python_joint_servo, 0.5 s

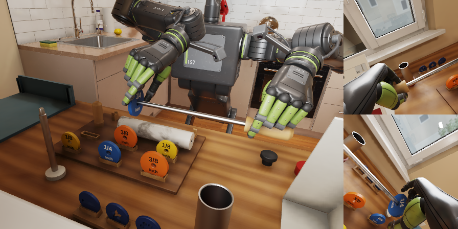R joints 113 0 -105 69 56 -82 67, 640 4 183, 32 -37 -87, 94 2 33, 55, tips 15 -1 125, 16 95 125, 6 43 74, -10 41 63, -21 39 58. L joints 97 54 -84 88 76 -50 44, 638 248 166, 25 -32 -91, -97 -1 -26, 3, tips 15 -33 123, 16 -58 125, 7 -45 63, -10 -43 55, -22 -41 51. Torso joints 327. Camera 1047 240 378, -84 -32 -44, -38 93 4
right.servo_j([1.969, 0.001, -1.837, 1.208, 0.980, -1.427, 1.174])
right.gripper.move(0.055)
right.move_thumb(0.015, -0.001, 0.125)
right.move_index(0.016, 0.095, 0.125)
right.move_middle(0.006, 0.043, 0.074)
right.move_ring(-0.010, 0.041, 0.063)
right.move_little(-0.021, 0.039, 0.058)
left.servo_j([1.696, 0.950, -1.460, 1.536, 1.328, -0.869, 0.761])
left.gripper.move(0.003)
left.move_thumb(0.015, -0.033, 0.123)
left.move_index(0.016, -0.058, 0.125)
left.move_middle(0.007, -0.045, 0.063)
left.move_ring(-0.010, -0.043, 0.055)
left.move_little(-0.022, -0.041, 0.051)
torso.move(0.327)

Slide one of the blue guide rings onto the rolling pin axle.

right.servo_j([2.030, 0.030, -1.812, 1.281, 1.023, -1.469, 1.180])
right.gripper.move(0.069)
right.move_thumb(0.015, -0.012, 0.123)
right.move_index(0.016, 0.106, 0.123)
right.move_ring(-0.010, 0.040, 0.066)
right.move_little(-0.021, 0.039, 0.060)
left.servo_j([1.694, 0.953, -1.459, 1.538, 1.331, -0.865, 0.761])
left.gripper.move(0.000)
left.move_thumb(0.017, -0.047, 0.119)
left.move_index(0.017, -0.048, 0.122)
left.move_ring(-0.010, -0.043, 0.056)
left.move_little(-0.021, -0.041, 0.051)
torso.move(0.328)
